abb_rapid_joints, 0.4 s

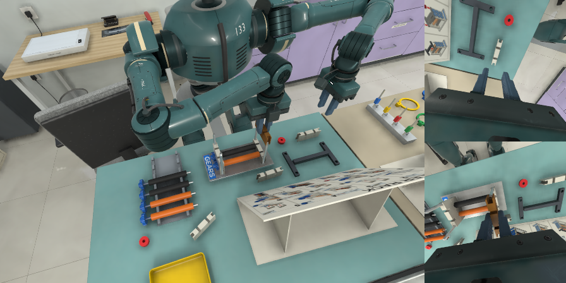R joints 90 5 -83 105 -88 98 -75, 326 59 153, 0 -1 -100, 7 100 -1, 14. L joints 120 76 -114 133 -81 89 -35, 320 287 152, 0 0 -100, -100 3 0, 30. Torso joints 385. Base. Camera 690 -193 661, -59 14 -80, 32 95 -7
T_ROB_R: MoveAbsJ [90.1,4.9,-82.6,105.4,-88.1,97.6,-75.3], vmax, fine, tool0;
T_ROB_R: g_MoveTo 14.4;
T_ROB_L: MoveAbsJ [120.2,75.8,-113.6,133.4,-81.1,89.1,-35.4], vmax, fine, tool0;
T_ROB_L: g_MoveTo 30.2;
Set_torso [385.1];
Set_base [0.0,0.0,0.0];

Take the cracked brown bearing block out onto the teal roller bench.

T_ROB_R: MoveAbsJ [97.2,16.8,-81.8,108.1,-80.4,98.1,-73.0], vmax, fine, tool0;
T_ROB_R: g_MoveTo 9.8;
T_ROB_L: MoveAbsJ [120.5,75.7,-113.4,133.3,-80.7,89.4,-35.4], vmax, fine, tool0;
Set_torso [382.6];
Set_base [-0.2,0.2,0.0];
